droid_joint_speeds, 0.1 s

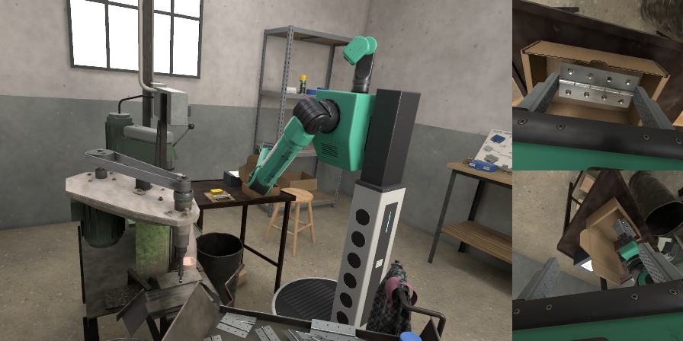R joints 46 47 -43 123 68 -90 7, 526 -181 490, 25 33 -91, -79 61 1, 108. L joints 32 6 -44 87 24 -102 36, 571 20 263, 6 -2 -100, 15 99 -1, 100. Torso joints 651. Base. Camera -765 1164 836, 75 -60 -27, -60 -79 9

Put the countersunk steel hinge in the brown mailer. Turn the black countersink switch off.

[0.00, 0.00, 0.00, 0.00, 0.00, 0.00, 0.00, 0.02, 0.00, -0.10, 0.00, -0.39, 0.04, 0.15, -0.07, 0.15, 0.000, 0.000, 0.000, 0.00]
